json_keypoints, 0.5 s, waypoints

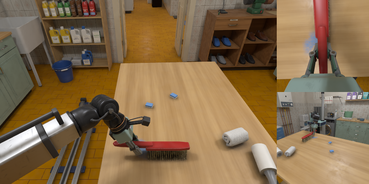R 637 407 41, 43 0 -90, -1 -100 0, 20. Base. Camera 660 -9 611, -3 80 -59, 100 1 -3
{"arm": {"points": [585.6, 407.4, 149.7, 637.0, 426.9, 41.2, 636.8, 386.7, 41.3]}, "base": [0.0, 0.0, 0.000]}

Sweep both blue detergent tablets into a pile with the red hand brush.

{"arm": {"points": [546.2, 381.0, 188.3, 599.0, 376.0, 80.2, 593.3, 356.8, 80.2]}}
